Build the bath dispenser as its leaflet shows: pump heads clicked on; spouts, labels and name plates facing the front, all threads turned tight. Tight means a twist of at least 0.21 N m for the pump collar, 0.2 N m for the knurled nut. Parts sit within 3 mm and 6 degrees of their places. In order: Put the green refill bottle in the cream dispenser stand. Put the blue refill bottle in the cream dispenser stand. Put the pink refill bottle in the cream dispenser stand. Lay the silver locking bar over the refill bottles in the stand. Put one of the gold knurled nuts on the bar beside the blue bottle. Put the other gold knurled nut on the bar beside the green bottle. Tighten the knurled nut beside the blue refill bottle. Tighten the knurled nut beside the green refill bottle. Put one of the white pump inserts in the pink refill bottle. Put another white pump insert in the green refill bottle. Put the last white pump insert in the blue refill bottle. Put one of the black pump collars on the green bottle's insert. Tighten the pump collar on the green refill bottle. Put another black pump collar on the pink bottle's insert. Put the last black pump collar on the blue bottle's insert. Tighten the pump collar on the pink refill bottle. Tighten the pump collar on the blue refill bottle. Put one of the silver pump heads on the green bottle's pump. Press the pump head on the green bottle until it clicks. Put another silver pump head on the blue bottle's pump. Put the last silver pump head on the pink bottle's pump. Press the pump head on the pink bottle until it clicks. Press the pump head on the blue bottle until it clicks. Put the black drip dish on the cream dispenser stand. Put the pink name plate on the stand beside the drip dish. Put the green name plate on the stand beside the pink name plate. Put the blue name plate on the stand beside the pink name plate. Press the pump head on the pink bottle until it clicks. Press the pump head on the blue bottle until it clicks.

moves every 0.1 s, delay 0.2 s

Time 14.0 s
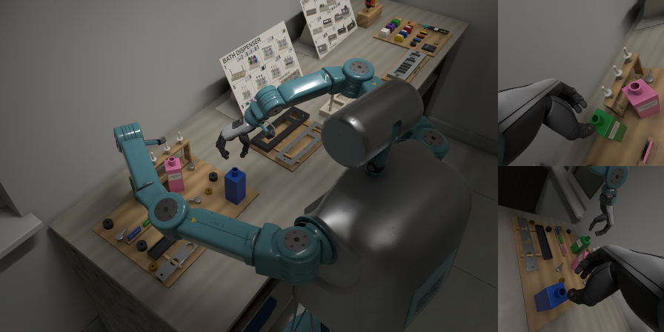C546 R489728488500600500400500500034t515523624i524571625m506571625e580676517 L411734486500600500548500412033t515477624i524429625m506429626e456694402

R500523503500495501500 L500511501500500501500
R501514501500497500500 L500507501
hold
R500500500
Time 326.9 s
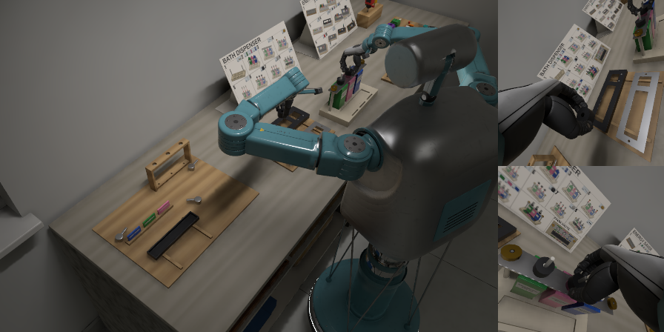C546 R606742630500600500440500580026t514527624i524567625m506568625e684682577 L530727541500600500530500405025t515472624i523432625m507432625e491681460

R499500500500550500500
R499500500500550500500t504528490
R499500500500551499500
R499500500500551499500
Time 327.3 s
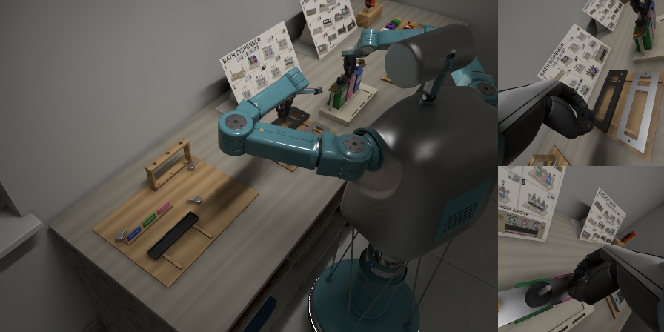C546 R606743630500600500503500600024t515528624i524567625m506567625e673681578 L530727541500600500530500405025t515472624i523432625m507432625e491681460

R499500499500547500500
R499500499500543500500
R500500500500534500500t503526491
R500500499500518500500
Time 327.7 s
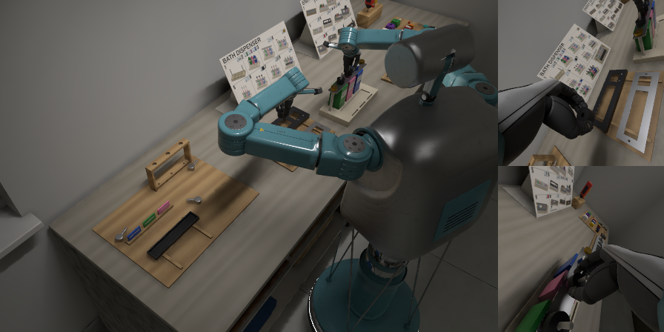C546 R606743630500600500569500573024t515528624i524567625m506567625e652683576 L530727541500600500530500405025t515472624i523432625m507432625e491681460

Rt503521493i498489497m500489496
Rt502520494i498490497
R500500500500500499500
hold
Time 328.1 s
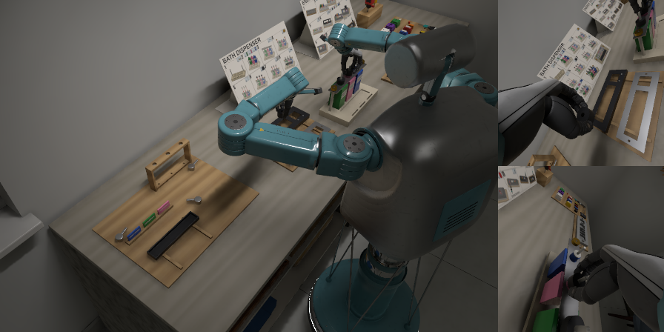C546 R606743630500600500588500548025t515527624i524567625m506567625e640686572 L530727542500600500530500405025t515472624i523432625m507432625e491681460

hold
hold
R500500500500499500500t501512497i499494499m500494498
R500500500500496500500t500502500i500499500m500499500
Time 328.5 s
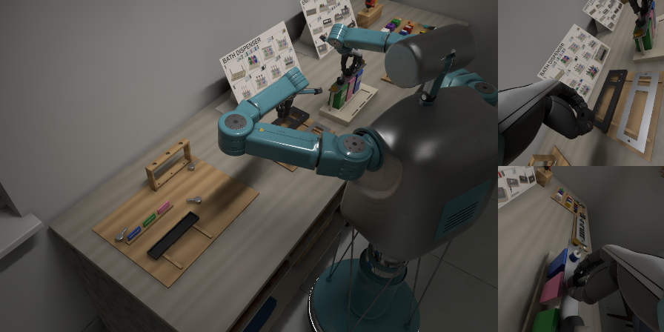C546 R606743630500600500588500548025t515527624i524567625m506567625e639686572 L530727541500600500530500405025t515472624i523432625m507432625e491681460

R500500500500486500500t500499500i500501500m500501500
R501500500500474500500t500499500i500501500m500501500
R501500500500460501500t500499500i500502500m500502500e549485514
R501500500499450501500t500498500i500503500m500503500
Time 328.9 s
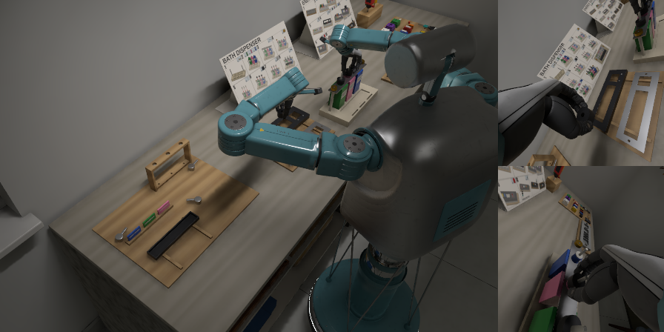C546 R606743630501600500580499560028t515525625i525568626m506568626e643685573 L530727541500600500530500405025t515472624i523432625m507432625e491681460

R500500499499446500500t499497500i500504500m500504500
R500500499500445500500t499497500i500502500m500502500
R500500500500444500500
R501499500499445501500
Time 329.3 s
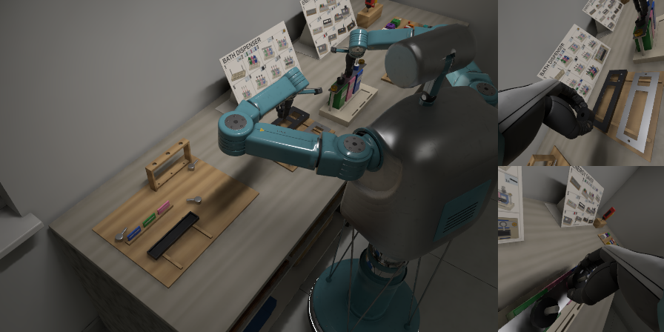C546 R606743630501600500520500598034t515523625i524572626m506572626e665680578 L530727541500600500530500405025t515472624i523432625m507432625e491681460

R501499501500450501500i499500500e531501497
R500500501500455501500 Lt503481494m500510496
R500499502500465501500t500501500
R500499502500481501500
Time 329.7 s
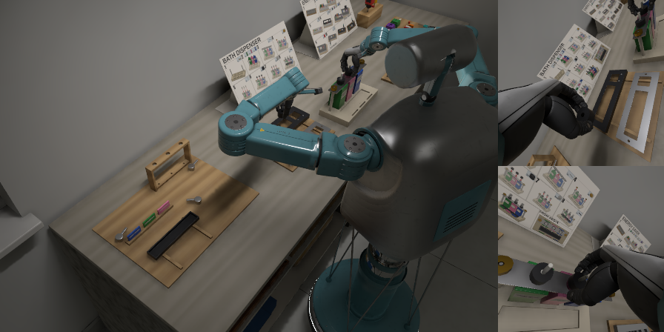C546 R606743630501600500446500584036t515521625i524572626m506572626e682680577 L530727541500600500530500405025t515472624i523432625m507432625e491682460

hold
hold
hold
R500501500500501500500t500506500i500495500m500495500
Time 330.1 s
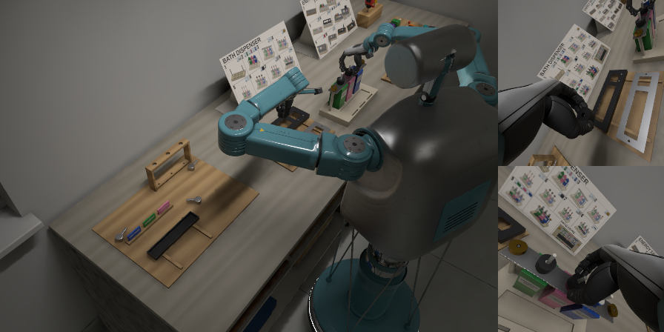C546 R606742630500600500428500569035t515522625i524572626m506572626e685682576 L530727541500600500530500405025t516472624i523432625m507432624e491682460

R500501500500502499500t500507500m500494500
R500500499500503499500i500494500m500494500
R500500500500506500500t500502499i500499499m500499499
R500501500500518500500t501513496i499495498m500494497
R500500499500531500500t503524492i499490497m499490495e490499502
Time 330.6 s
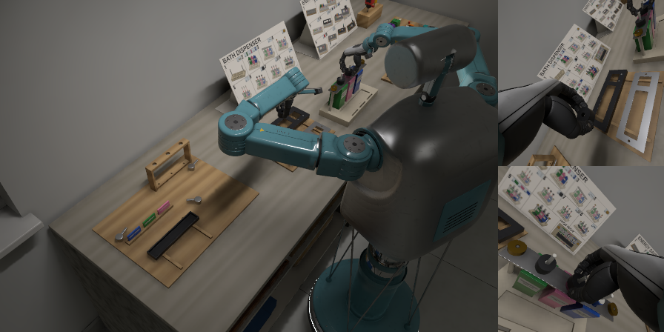C546 R606743630500600500429500571028t515526625i524568626m507568626e685682576 L530727541500600500530500405025t516472624i523432625m507432624e491682460

R499500499500541500500t504530489i498486496m499486494
R499500500500547500500t504528490m499486495 Lt500481494
R499499501501549500500i498486496
R499499501501550500500
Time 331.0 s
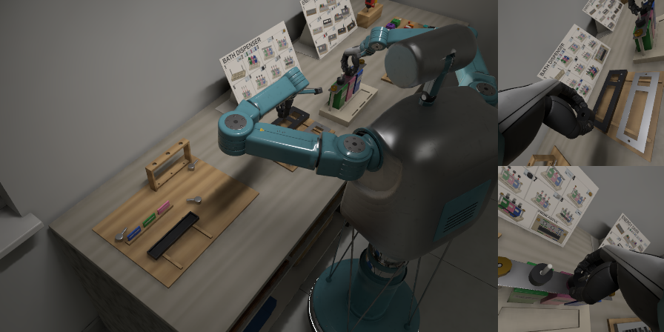C546 R606743630500600499463501593025t514528624i524567625m506568625e681681577 L530727541500600500530500405025t516472624i523432625m507432624e491681460

R499500500500551500500
R500500500500551500500
R500500499500548499500e447504491
R499499500500544499500
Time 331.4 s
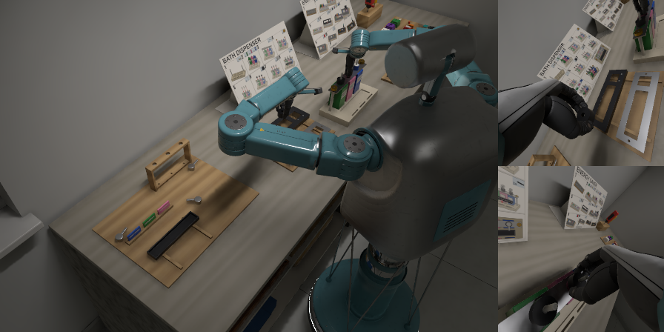C546 R606743630500600500534500594024t514528624i524567625m506567625e664681578 L530727541500600500530500405025t515472624i523432625m507432624e491681460

R499499500500538500500
R500499499500524500500
hold
R500499500
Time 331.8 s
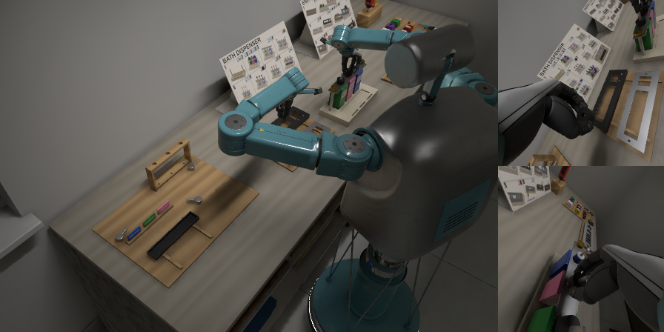C546 R606743630500600500584500554024t514528624i524567625m506567625e643685573 L530727541500600500530500405025t515472624i523432625m507432624e491681460

hold
hold
hold
hold
R500498500
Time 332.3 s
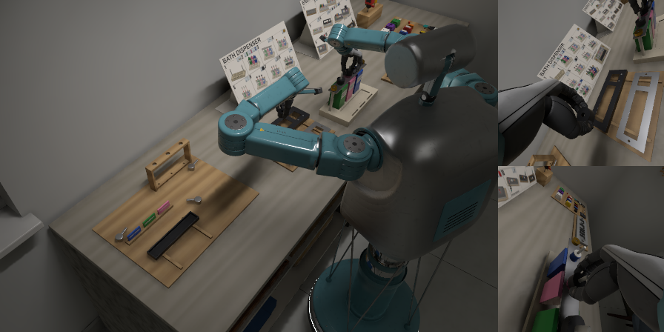C546 R606743630500600500588500548024t514528624i524567625m506567625e639686572 L530727541500600500530500405025t515472624i523432625m507432624e491681460

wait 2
R500498500500499500500t503514496i499493498m500493498
R500498500500496500500t501500500i500499500m500499500
R500498500500486500500t500499500i500501500m500501500
R500498500500474500500t499499500i500501500m500502500
R501499500500460500500t499499500i500502500m500502500
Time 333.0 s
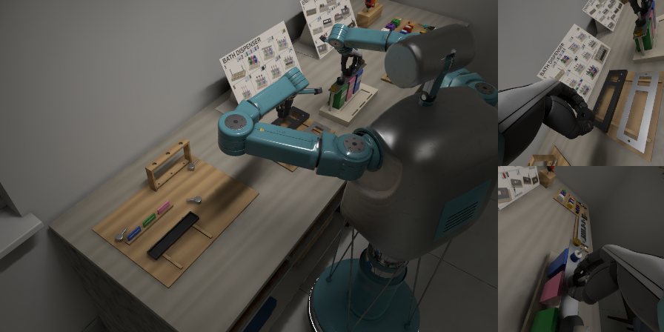C546 R606743630500600500585500552027t515527624i524568625m506568626e640685572 L530727542500600500530500405025t515472624i523432625m507432624e491681460

R501500500500450501500t499498500i500503500m500502500
R501501499499446501500t499497500i500503500m500503500
R501501499499445500500i500501500m500501500
R500500500500444500500
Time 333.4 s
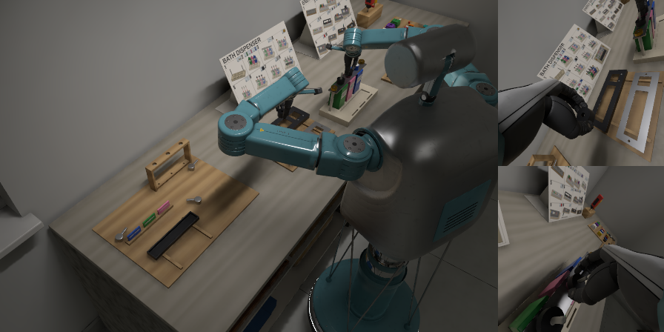C546 R606742630500600500539500592031t514525625i524570625m506571626e659680577 L530727541500600500530500405025t515472624i523432625m507432624e491681460

R500500500500445501500t501499500
R501501500499450501500e530501497 Li499510497m499509496
R501501500499456500500i499500500m501500500
R500500501500465501500
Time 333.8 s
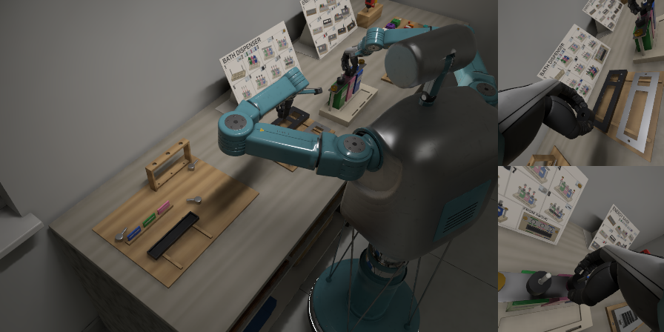C546 R606742630500600500461500592034t514523625i524571625m506572626e679680577 L530727541500600500530500405025t515472624i523432625m507432624e491681460

R500500502501481501500
hold
R500499500500499500500
R500500500
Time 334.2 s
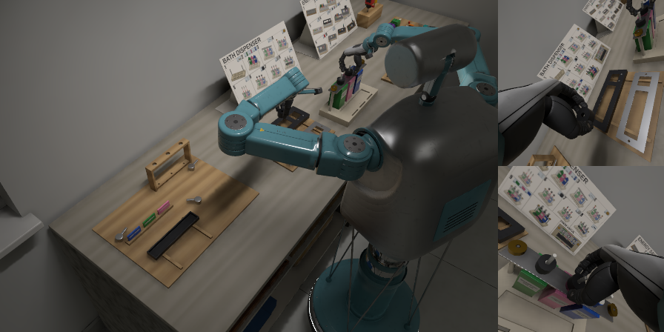C546 R606742630500600501428500569034t515522625i524571625m507572626e685681576 L530727541500600500530500405025t515472624i523432625m506432624e491681460

hold
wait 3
R500501499
R500502499
hold
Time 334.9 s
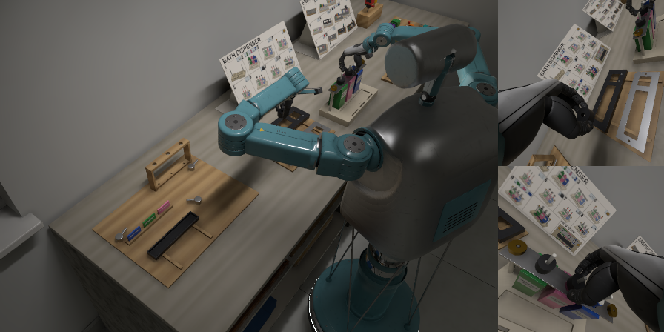C546 R606742630500600500428500569034t515522625i523571625m507572626e685682576 L530727541500600500530500405025t515472624i523432625m506432624e491681460

hold
hold
R500500500500501500500t500505500i500496500m500495500
R500499500500502500500m500494500
R500499500500503500500t500505500i500495500m500494500
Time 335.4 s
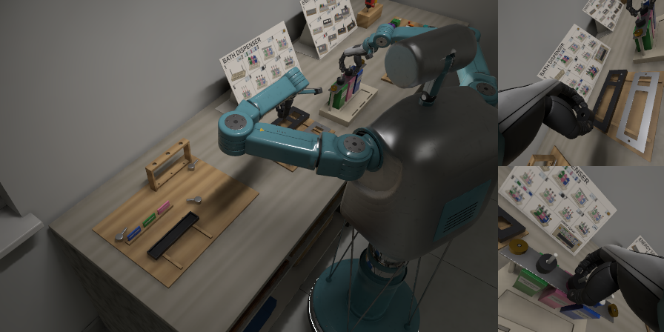C546 R606743630500600500428500569034t515522625i523571625m507572626e685682576 L530727541500600500530500405025t515472624i523432625m506432624e491681460

R500500500500505500500t500500499i500495500m500499499
R500500500500518500500t501507498i500498499m500496498
R500500499499532500500t502519495i499494498m499491496e490499502
R500500500500541500500t503527492i499491497m499487495
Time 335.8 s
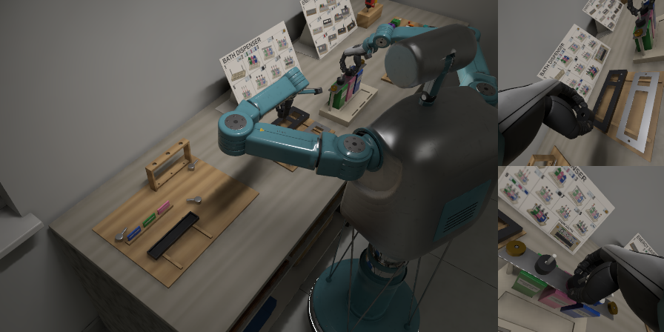C546 R606743630500600500431500572028t515524625i524567626m507568626e685681576 L530727541500600500530500405025t515472624i523432625m506432624e491681460

R499500500500546500500t502521494i499492498m499489496
R499500500500549500500t502522493i499491497m500487495
R499500500500550500500t502523492i498490497
R500500500500551500500t503526491i498489497m499485495
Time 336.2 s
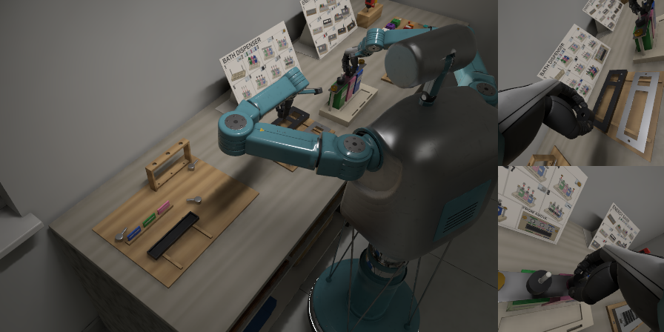C546 R606743630500600500479500598025t515527624i524566625m506568625e678680577 L530727541500600500530500405025t515472624i523432625m506432624e491681460

R499500500500551499500t503527490m499485494
R499500500500548499500t503524492i499490497m499486495e447504490
R499500499500544500500t503525491i499489496m500485494
R500499499501538500500t503526491i498488497m499484494
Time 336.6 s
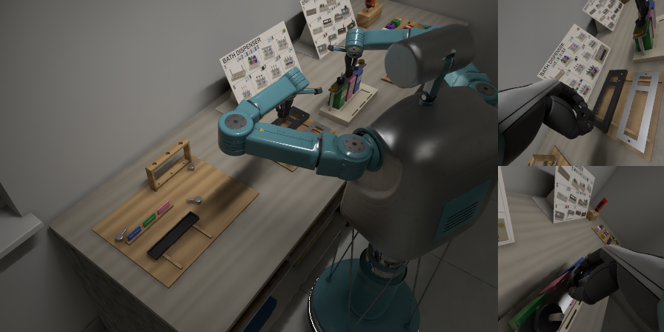C546 R606743630500600500551500586024t515528624i523566625m506568626e658682577 L530727541500600500530500405025t515472624i523432625m506432624e491681460

R500500499500523500500
R499500499500509500500
hold
hold
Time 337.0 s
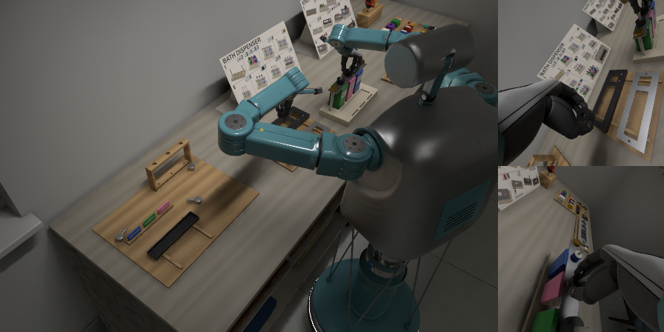C546 R606743630500600500587500549024t516528624i523567625m506568626e640685572 L530727542500600500530500405025t515472624i523432625m506432624e491681460

R500500499499498500500t501520494i499490497m500488496
R500500499499495500500t500507498i500497499m500496499
R500500500500485500500t500499500i500501500m500501500
R500500500500473500500i500501500m500501500
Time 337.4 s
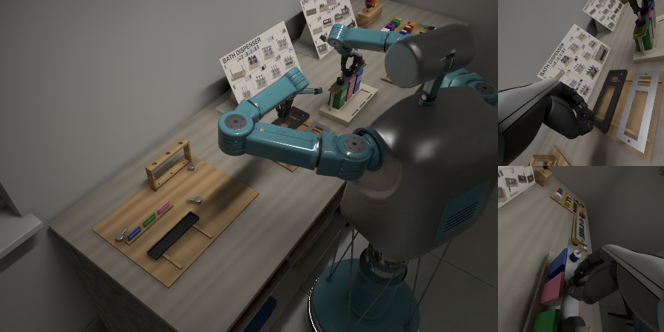C546 R606743630500600500588500547025t516528624i523567625m506568626e639685572 L530727542500600500530500405025t515472624i523432625m506432624e491681460

R501500500499459500500t499498500i500502500m500502500
R500500500499449501500t499498500i500502500m500502500 Lt500481494m500509497
R501500499499445501500t499497500i500503500m500504500
R501500499500444501500m500503500
